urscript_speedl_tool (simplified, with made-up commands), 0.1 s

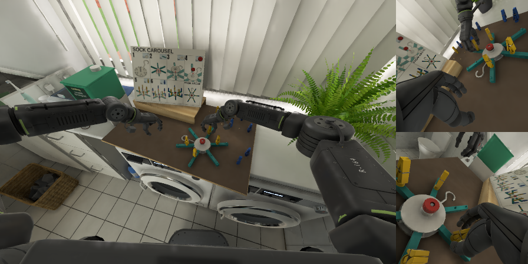R 58 529 461, -1 100 0, -93 -1 37, 29, tips 13 19 104, 20 60 105, 5 60 105, -9 34 55, -18 33 49. L -201 461 400, 0 100 0, -73 0 -68, 36, tips 12 -15 104, 20 -63 105, 6 -64 105, -8 -34 55, -18 -33 50. Base. Head 2 49. Camera 584, 0 76 65, 100 0 0

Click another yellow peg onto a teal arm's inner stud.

right: speedl(in_tool([0.000, -0.004, 0.003, -0.12, -0.01, 1.18]), a=5)
right: rq_move(163)
right: set_thumb([0.000, 0.000, 0.000])
right: set_index([0.000, 0.000, 0.000])
right: set_middle([0.000, 0.000, 0.000])
right: set_ring([0.000, 0.000, 0.000])
right: set_little([0.000, 0.000, 0.000])
left: speedl(in_tool([0.000, 0.000, 0.000, 0.00, 0.00, 0.00]), a=5)
left: rq_move(143)
left: set_thumb([0.000, 0.000, 0.000])
left: set_index([0.000, 0.000, 0.000])
left: set_middle([0.000, 0.000, 0.000])
left: set_ring([0.000, 0.000, 0.000])
left: set_little([0.000, 0.000, 0.000])
set_base([0.000, 0.000, 0.00])
set_head([0.00, 0.00])
